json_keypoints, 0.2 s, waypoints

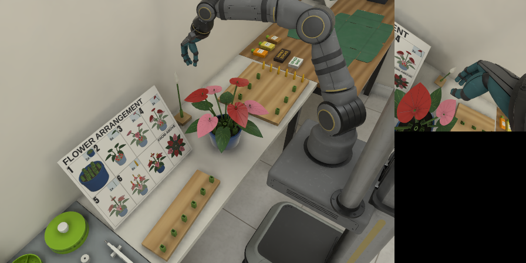R 575 36 322, -21 17 -96, 96 -13 -23, 18, tips 12 24 104, 18 54 105, 4 55 105. Base. Camera -40 738 980, 45 -51 -74, -79 -60 -7
{"arm": {"points": [600.0, 15.9, 437.8, 556.9, 38.2, 326.4, 593.3, 33.3, 317.7], "thumb": [12.3, 24.4, 104.2], "index": [17.7, 54.5, 105.1], "middle": [3.8, 55.0, 104.9]}, "base": [0.0, 0.0, 0.000]}

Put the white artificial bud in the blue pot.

{"arm": {"points": [640.2, 38.9, 428.3, 616.2, 44.8, 309.3, 653.4, 41.4, 307.6], "thumb": [12.3, 24.8, 104.2], "middle": [3.0, 55.1, 104.7]}}
